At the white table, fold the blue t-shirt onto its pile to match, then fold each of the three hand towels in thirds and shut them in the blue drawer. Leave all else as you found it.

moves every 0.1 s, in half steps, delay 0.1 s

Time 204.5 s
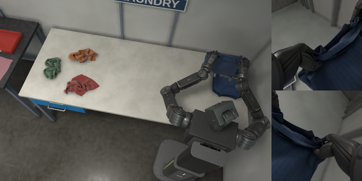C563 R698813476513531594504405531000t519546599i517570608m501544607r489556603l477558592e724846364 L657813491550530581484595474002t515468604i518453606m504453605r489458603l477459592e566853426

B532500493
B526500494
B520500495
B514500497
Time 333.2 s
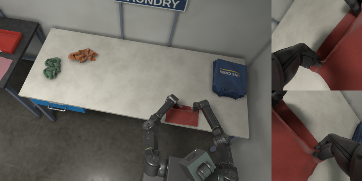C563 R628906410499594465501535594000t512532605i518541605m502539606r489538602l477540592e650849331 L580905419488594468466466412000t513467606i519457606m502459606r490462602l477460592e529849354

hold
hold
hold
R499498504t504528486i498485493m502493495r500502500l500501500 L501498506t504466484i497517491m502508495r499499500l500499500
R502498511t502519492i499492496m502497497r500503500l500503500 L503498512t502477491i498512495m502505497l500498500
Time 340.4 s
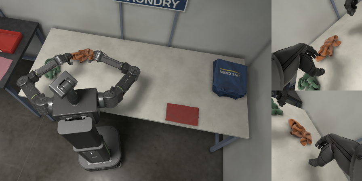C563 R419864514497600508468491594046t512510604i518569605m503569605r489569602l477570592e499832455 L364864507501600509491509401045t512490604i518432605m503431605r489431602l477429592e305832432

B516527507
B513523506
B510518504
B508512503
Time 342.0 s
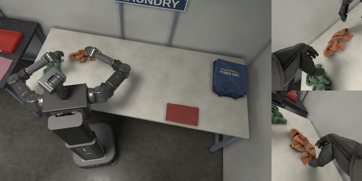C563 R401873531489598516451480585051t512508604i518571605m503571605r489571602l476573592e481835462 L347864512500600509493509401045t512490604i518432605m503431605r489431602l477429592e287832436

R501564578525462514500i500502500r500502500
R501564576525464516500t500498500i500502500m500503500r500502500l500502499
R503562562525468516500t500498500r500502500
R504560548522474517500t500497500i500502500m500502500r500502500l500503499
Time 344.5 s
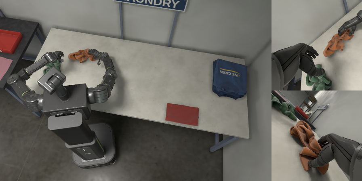C563 R402908550460587528429451550055t513509605i518576605m503577605r489574602l477575591e455855461 L347864512500600509493509401045t512490604i518432605m503431605r489431602l477429592e287832436

R527502480493500490500t500511499i500491500m500494500r500495500l500495501
R527502480493500490500t500506499i500495500r500497500l500497500e537490498
R527502480493500490500t500496500i500501500m500499500r500501500l500501500e536488499
R527502480493498490500t499489500i500504500m500501500r500504500l500504500e533486500
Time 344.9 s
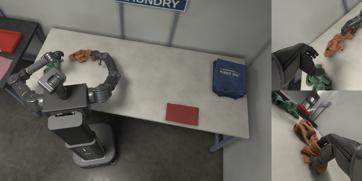C563 R406908548464590525426456551039t513518604i518569605m503572605r489570602l477571592e460855460 L347864512500600509493509401045t512490604i518432605m503431605r489431602l477429592e287832436

R527502480493498490500t499487500i500504500m500502500l500502500
R522502484493500492500i500503500
R514502488t500492500l500501500
Rt500492500l500501500
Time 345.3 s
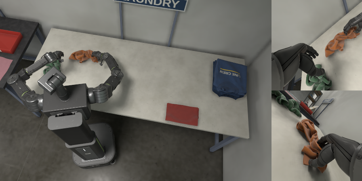C563 R410909545469592522424462553053t512509604i518574605m503574605r489574602l477574592e466853459 L347864512500600509493509401045t512490604i518432605m503431605r489431602l477429592e287832436

R504502495l500501500
Rt500492500
hold
Rt501492500
Ri500499500m500499501
Rt501493500
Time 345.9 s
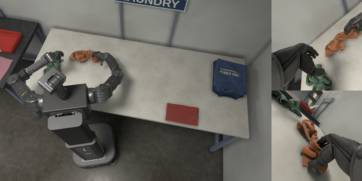C563 R410908545469593521424463553056t512506604i518574605m503574605r489574602l477575592e467852459 L347864512500600509493509401045t512490604i518432605m503431605r489431602l477429592e287832436

hold
R500502497496500495500i500499500m500498500
R497498498490502487500i500498500
R494492498484506478500t500497500
R492488497480508473500t500504500i500497500r500495500l500495500
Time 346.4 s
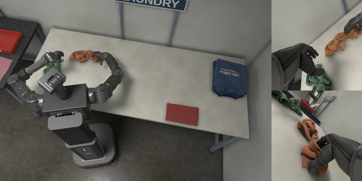C563 R410908545473594519423467555058t513503605i518573605m503574606r489574602l477575592e467851460 L347864512500600509493509401045t512490604i518432605m503431605r489431602l477429592e287832436

R492486497477508470500t501514499i500494500m500497499
R494484498477508470500t501523498i500490500m500495499
R494486498479514474500t500499500i500501500m500499500r500502500l500503500
R494490498486524482500
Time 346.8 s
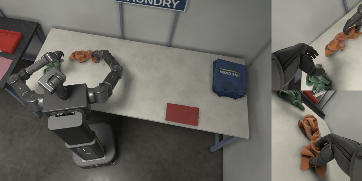C563 R410907544489599508422486561037t513519604i517567605m503570605r489569602l477570592e467844465 L347864512500600509493509401045t512490604i518432605m503431605r489431602l477429592e287832436

R492494494493534490500t499490500i500504500m500500501r500501500l500501500
R490496493496540495500t500496500m500499500e504472511
R490498490498542499500t500501500i500498500m500498500r500498500
R490498490497542500500t500501500m500498500l500499500
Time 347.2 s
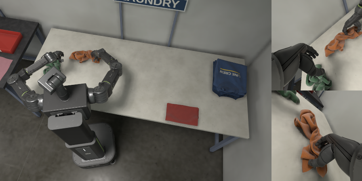C563 R409906544497600505433494574050t513509604i517571605m503571605r489571602l477572592e466838468 L347864512500600509493509401045t512490604i518432605m503431605r489431602l477429592e287832436

R489498492497542500500t500502500i500499500m500499500r500496500l500496500
R489500492497542500500t500508500i500496500m500497500r500495500l500494500
R489500492498542499500t500502500i500498500r500498500l500499500
R490500493498542499500t500507500i500496500r500496500l500497500
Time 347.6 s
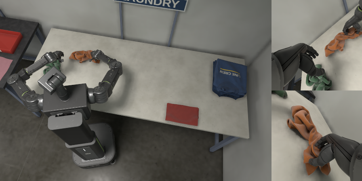C563 R407906543498600504452496588043t513513604i517568605m504569605r489566602l477567592e467837469 L347864512500600509493509401045t512490604i518432605m503431605r489431602l477429592e287832436

R490500493500542500500t501513498i500492499m500495499r500496500l500496500
R490498493500544500500t500501500i500499500m500499500r500499500l500498500
R492498494500536500500t500494500i500501500m500498500r500502500l500502500
hold
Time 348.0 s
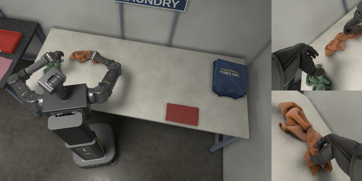C563 R405906542499600504474496596033t513519604i517564605m504566605r489564602l477565592e465839468 L347864512500600509493509401045t512490604i518432605m503431605r489431602l477429592e287832436

hold
R500498497500504500500
hold
hold
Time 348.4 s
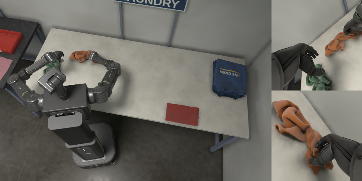C563 R405906542499600504481496598040t513513604i517565605m504566605r489566602l477568592e463840468 L347864512500600509493509401045t512490604i518432605m503431605r489431602l477429592e287832436

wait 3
R500500497
R500502497m499499500
hold
hold
R501500498
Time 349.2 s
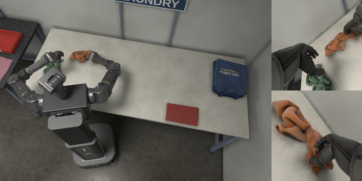C563 R405907542499600504481496598040t513513604i517565605m503566605r489566602l477568592e463840468 L347864512500600509493509401045t512490604i518432605m503431605r489431602l477429592e287832436

hold
Rm501499500
R501496498
R501484498
R500470500e502480507
R500458500
R503454500
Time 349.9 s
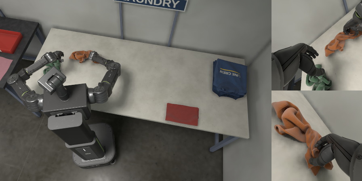C563 R405905542499600504481496598040t513513604i517565605m504565605r489566602l477568592e464839468 L347864512500600509493509401045t512490604i518432605m503431605r489431602l477429592e287832436

R505452496498498499500
R508452493500496500500m500501500
R507452490500494500500
R510450490500494500500
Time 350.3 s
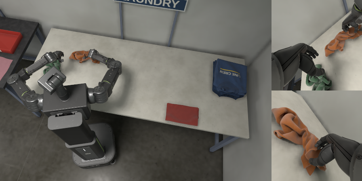C563 R405898542499600503480497598040t513513604i517566605m504565605r489566602l477568592e466835469 L347864512500600509493509401045t512490604i518432605m503431605r489431602l477429592e287832436

R508450489500494500500
R508454489500494500500
R506466492
hold
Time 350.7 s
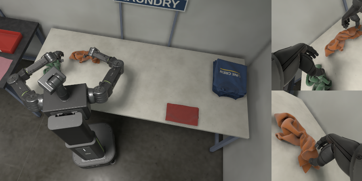C563 R407890541499600504477496597041t513513604i517566605m504566605r489566602l477568592e470832469 L347864512500600509493509401045t512490604i518432605m503431605r489431602l477429592e287832436

hold
hold
hold
R504502491512502501500
R505506484525504504500
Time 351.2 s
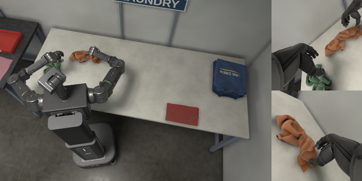C563 R407888540499600504476496597041t513513604i517566605m504566605r489566602l477568592e471831469 L347864512500600509493509401045t512490604i518432605m503431605r489431602l477429592e287832436

R507510478535508506500
R507512478540508507500e530534473
R505514476541508508500
R505514476541508508500
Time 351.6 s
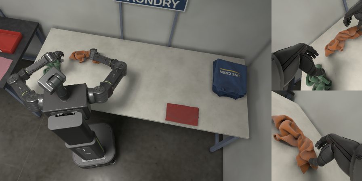C563 R408889539497598519479481596041t513513604i517566605m504566605r489566602l477568592e476835466 L347864512500600509493509401045t512490604i518432605m503431605r489431602l477429592e287832436

R505514476541508508500
R507514478541508508500
R507514478542508507500
R506514479540508507500
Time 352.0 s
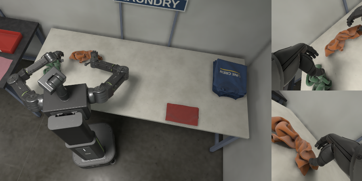C563 R409891536494591540485459590041t513513604i517566605m504566605r489566602l477568592e479842460 L347864512500600509493509401045t512490604i518432605m503431605r489431602l477429592e287832436

R502518487529506504500
R500522497
R498526509
R498526513e481508506
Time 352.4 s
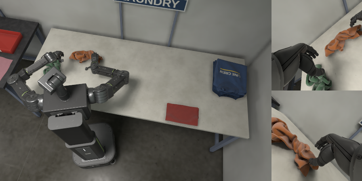C563 R409894534493583556489444582041t513513604i517566605m504566605r489566602l477568592e479849456 L347864512500600509493509401045t512490604i518432605m503431605r489431602l477429592e287832436

R499526514502500501500
R498524513
R498524513
R498524513
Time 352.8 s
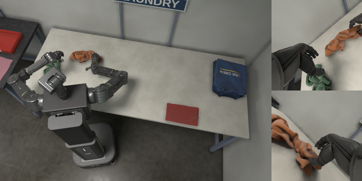C563 R409899537493582557490443581041t513513604i517566605m504566605r489566602l477568592e476851457 L347864512500600509493509401045t512490604i518432605m503431605r489431602l477429592e287832436

R499524514
R500522513
R501516508
hold
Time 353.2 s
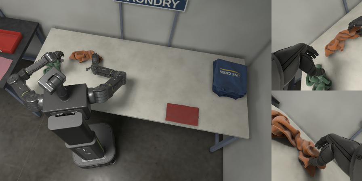C563 R409902540493582557490443581041t513513604i517566605m504566605r489566602l477568592e474852457 L347864512500600509493509401045t512490604i518432605m503431605r489431602l477429592e287832436

hold
hold
hold
R500500500513500502500t500502500r500496500l500496500
R502502501525500504500t500508500i500496500m500498500r500495500l500494500
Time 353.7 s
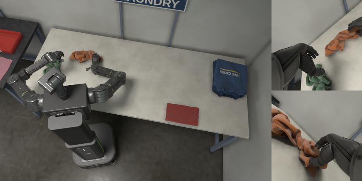C563 R409903540493582557490443581041t513513604i517566605m504566605r489566602l477568592e473853457 L347864512500600509493509401045t512490604i518432605m503431605r489431602l477429592e287832436

R502504504528500503500t500502500i500498500r500498500l500499500
R501502508522500501500t500503500r500497500l500497500
R500502513514500501500t501511498i500494499m500496499r500496500l500497500
R499500514512500501500t500499500i500499500m500499500r500499500l500499500
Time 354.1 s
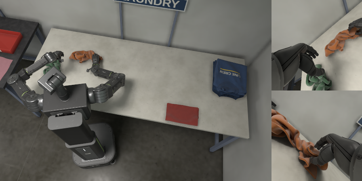C563 R409904542492574567491432573034t513517604i517563605m504564605r489561602l477563592e471856455 L347864512500600509493509401045t512490604i518432605m503431605r489431602l477429592e287832436

R500500510t500509498i500495499m500497499r500497500l500497500
Rt501515496i500491499m500495499r500497500l500497500
Rt501515496i500492499
Rt500506499m500496500r500497500l500497500
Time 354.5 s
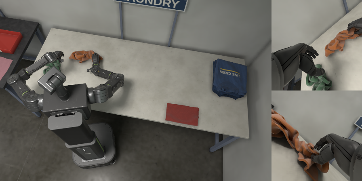C563 R409904544491571570491430570018t513527602i517557604m504560604r489558602l477560592e469857455 L347864512500600509493509401045t512490604i518432605m503431605r489431602l477429592e287832436

Rt500498501r500496500l500496500
Rt499495502i500501501r500496500l500496500
Rt499495502r500497500l500497500
R501498498t499495502m500500501
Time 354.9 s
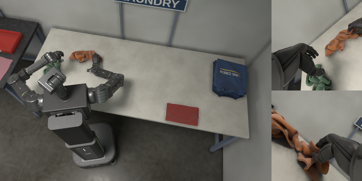C563 R409904544491571570491430570012t513531602i517554604m504556604r489553602l477555592e469857455 L347864512500600509493509401045t512490604i518432605m503431605r489431602l477429592e287832436

Ri500501500r500499500l500498500
R502498501m500499501r500498500
hold
Rt500499501
Rl500499500
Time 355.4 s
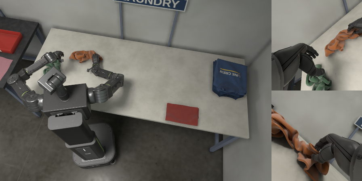C563 R409904544491571570491430570016t513527604i517555605m504556605r489551602l477553592e469857455 L347864512500600509493509401045t512490604i518432605m503431605r489431602l477429592e287832436

Rt500499500
Ri500499501m500499500r500499500l500499500
R500498497
R501498496t500498500i500501500m500501500r500503500l500503500
Rt500496501i500503500m500503500r500507500l500507500
Rr500508500
Rt500497500l500505500
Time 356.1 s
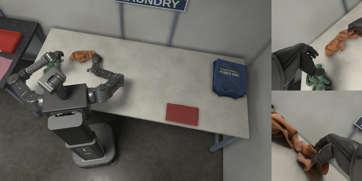C563 R409904544491571570491430570021t512523605i517556605m504557605r489555602l477556592e469857455 L347864512500600509493509401045t512490604i518432605m503431605r489431602l477429592e287832436

hold
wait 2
Rt501505499i500497499m500498499r500495500l500495500
R500500497t502516496i500491498m500495499r500493500l500494500
Rt503525491i500487496m500493498
